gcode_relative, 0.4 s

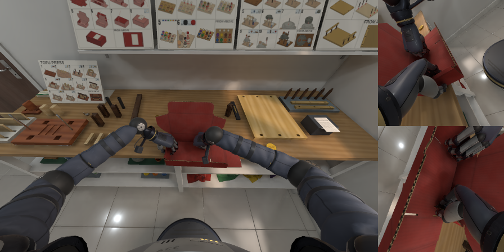R 516 -87 859, 22 -42 -88, 43 85 -30, 0, tips 14 35 124, 21 48 125, 3 47 122, -12 45 119, -26 50 108. L 478 111 871, 0 0 -100, -2 100 0, 14, tips 16 -35 122, 21 -61 124, 5 -67 124, -12 -73 121, -28 -88 109. Base. Head 0 48. Camera 126 1 1471, 67 0 -74, 0 -100 0

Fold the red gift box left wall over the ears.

T2 G91 G1 X0.0 Y0.0 Z0.0 A0.0 B0.0 C0.0 S0.4
T2 M100 (thumb) 1.3 -8.2 -3.9
T2 M100 (index) -0.3 6.5 -2.5
T2 M100 (middle) 0.0 4.4 -1.2
T2 M100 (ring) 0.0 4.3 -1.0
T2 M100 (little) -0.1 0.8 0.3
